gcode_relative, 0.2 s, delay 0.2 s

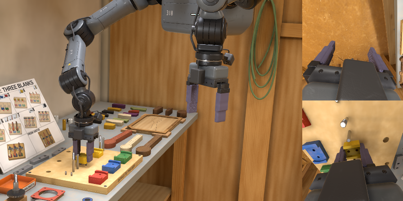R 379 -165 914, 0 0 -100, 58 -81 0, 39. L 317 378 1194, 0 0 -100, 0 -100 0, 94. Base. Camera 1069 1159 1456, -58 -78 -22, -81 59 4

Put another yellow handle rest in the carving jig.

T1 G91 G1 X0.3 Y0.5 Z-6.0 A0.0 B0.0 C0.0 S29.8
